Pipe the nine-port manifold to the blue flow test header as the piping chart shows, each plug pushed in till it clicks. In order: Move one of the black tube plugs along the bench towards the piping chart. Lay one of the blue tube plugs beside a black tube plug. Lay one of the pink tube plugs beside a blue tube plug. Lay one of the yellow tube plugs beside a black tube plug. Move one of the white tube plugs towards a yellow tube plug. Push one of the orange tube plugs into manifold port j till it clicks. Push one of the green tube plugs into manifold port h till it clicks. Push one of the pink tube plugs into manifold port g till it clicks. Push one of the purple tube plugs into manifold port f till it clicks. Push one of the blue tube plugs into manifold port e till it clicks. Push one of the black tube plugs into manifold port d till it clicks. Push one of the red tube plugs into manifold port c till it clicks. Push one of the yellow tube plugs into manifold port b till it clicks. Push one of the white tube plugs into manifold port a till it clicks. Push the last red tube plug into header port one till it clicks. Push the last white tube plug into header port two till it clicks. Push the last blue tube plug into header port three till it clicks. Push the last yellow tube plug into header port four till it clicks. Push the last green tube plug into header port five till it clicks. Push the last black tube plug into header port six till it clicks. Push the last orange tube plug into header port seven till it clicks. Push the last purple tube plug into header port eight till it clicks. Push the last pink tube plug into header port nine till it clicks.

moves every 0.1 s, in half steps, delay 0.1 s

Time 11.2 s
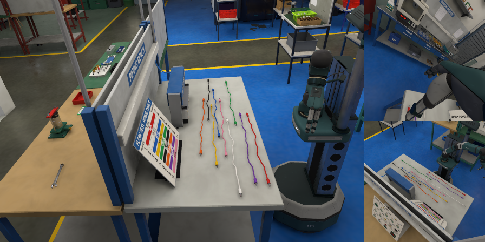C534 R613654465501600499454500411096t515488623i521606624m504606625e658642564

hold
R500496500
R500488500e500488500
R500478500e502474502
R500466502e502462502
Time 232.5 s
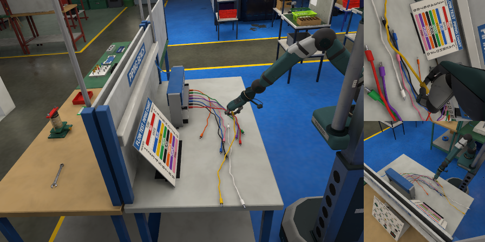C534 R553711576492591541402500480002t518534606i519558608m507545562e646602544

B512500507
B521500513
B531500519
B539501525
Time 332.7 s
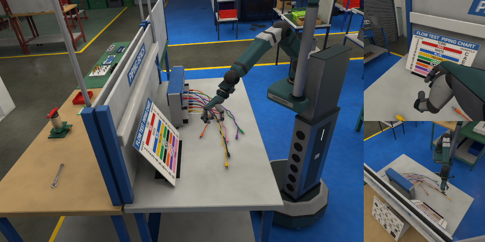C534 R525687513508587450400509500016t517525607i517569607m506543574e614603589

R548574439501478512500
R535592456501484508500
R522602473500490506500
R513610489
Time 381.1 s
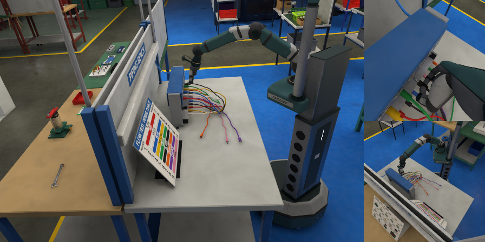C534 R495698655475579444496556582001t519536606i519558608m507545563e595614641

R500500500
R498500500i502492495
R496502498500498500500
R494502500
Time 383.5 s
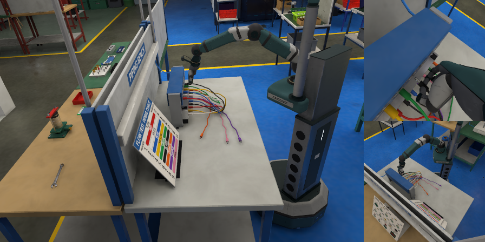C534 R495698655481580444493556583002t519535606i519558608m507546562e594616641

hold
R496498498
R494498498
R494500498
R494500500
R494500502
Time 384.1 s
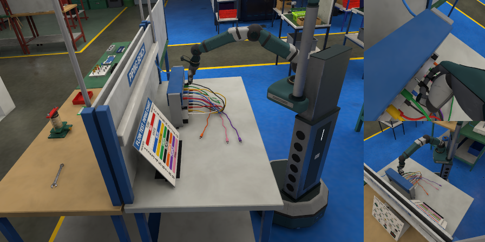C534 R494698655481580444493556582002t519535606i519558608m507546562e593617641

R492498501500498500500
R494498504502490500500
R494496506502486500500i501491495
R492496505502490500500
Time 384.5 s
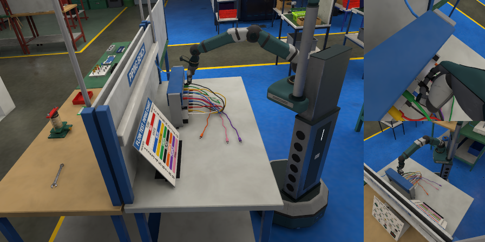C534 R493698655484581444489555583002t519535606i519558608m507546562e592619641

R488498503t502511495i502489493
R490500501t502513494i503487492
R490498499500500500500t502515492i503485490
R492498499t503517491i504484489
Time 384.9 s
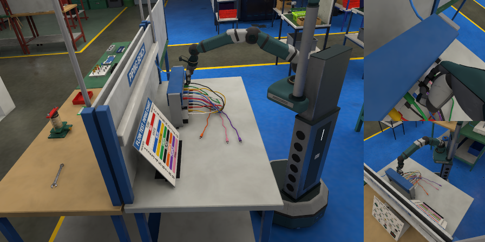C534 R491698656485581444487555583002t518535606i518558608m507546562e590621642

Rt503518489i504482487
hold
Rt503518489
R496498500
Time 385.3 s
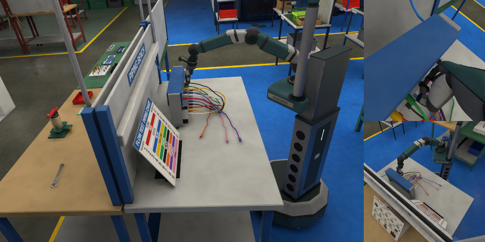C534 R491698656485581444488555582001t518536606i518558608m507546562e590622642

R492498499
R488498497
R486496497
R484496499
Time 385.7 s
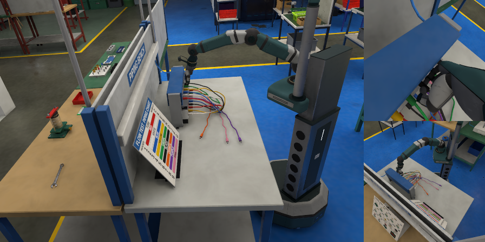C534 R490698656486581443488555582001t518536606i518558608m507546562e589623642

R482496499
R480496499
R478496499t503519488i504482488
R482496499
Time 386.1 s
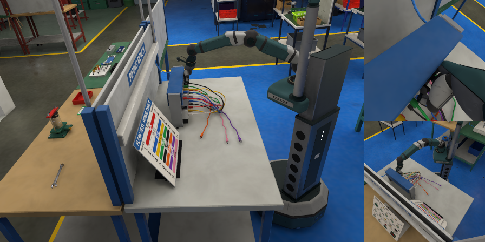C534 R488698656485581443488555582001t517536606i518558608m507546562e588626642

hold
R484496499
hold
hold
R488496499t503513493i503487493
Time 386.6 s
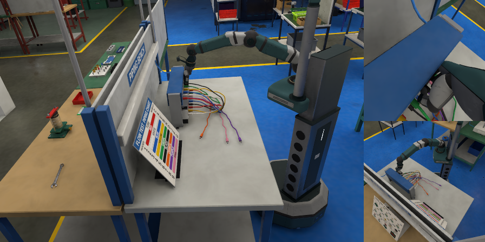C534 R488698656484581443489555582001t516536606i518558608m507546562e588626642

R492494501t501503499i501497499
R495478512t499498500i499501500
R499458522502498500500t499496500i498503499
R517434521t500494500i499506498m500500501
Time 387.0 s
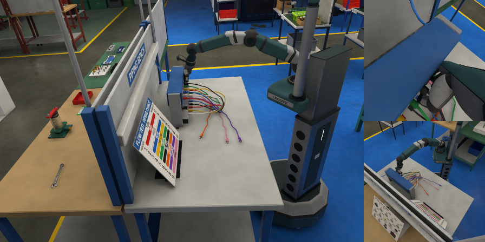C534 R488695658484581444489555583004t516534606i518560608m507546562e589624642

R532424506502496502500t500491501i498511499m500499505
R526448464504484506500t501493501i499508500m500499506
R511476425507474512500t501496500i500503500m500500506
R500496402509468515500m500500506
